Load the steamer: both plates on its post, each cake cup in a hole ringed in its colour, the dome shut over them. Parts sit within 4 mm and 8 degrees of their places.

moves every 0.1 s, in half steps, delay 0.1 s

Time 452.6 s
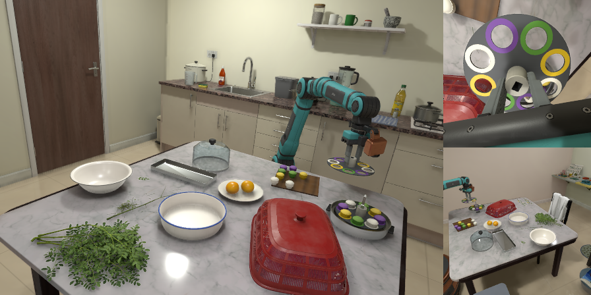C520 R646609527500600500599500516035

R531516373500514500500
R528532384500512500500
R523548402
R515556436498504501500
R509552464498502501500
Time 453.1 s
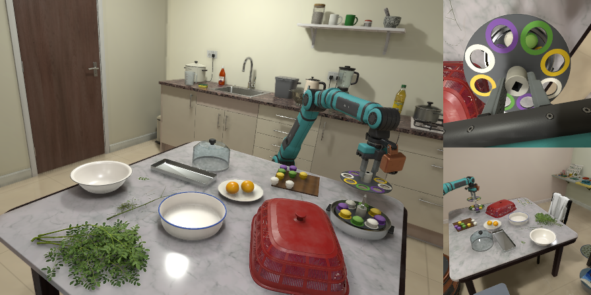C520 R652615503500600501600500508035

R503534489
R501516498
hold
hold
hold
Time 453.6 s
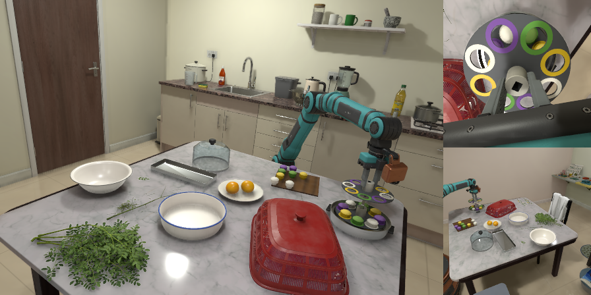C520 R652621500500600500600500508035

hold
R499506504
R499518504
R499530502
R501536502
R501540502
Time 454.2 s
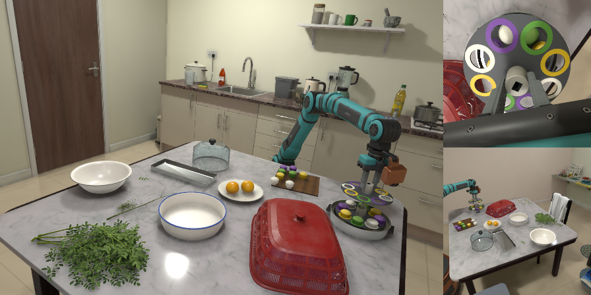C520 R652624500500600500600500508035

R501542502
R501540502499500498500
R501534502
R501526502
R501516502
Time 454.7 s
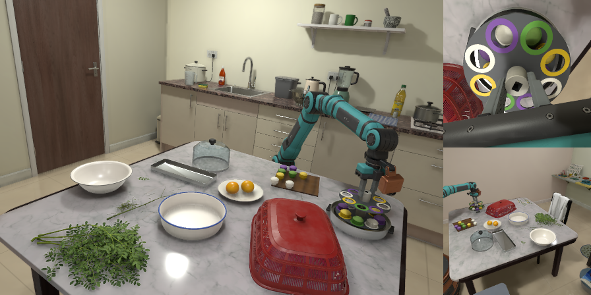C520 R652633500500600500600500508035

R502508501
R502504501498500499500
hold
hold
R501498502499500498500
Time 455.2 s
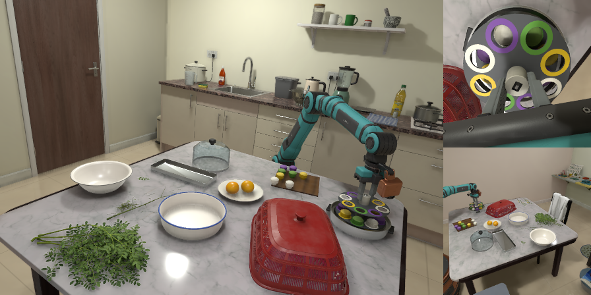C520 R652636500500600500600500508035

hold
hold
R501496502500500500500
hold
hold
hold
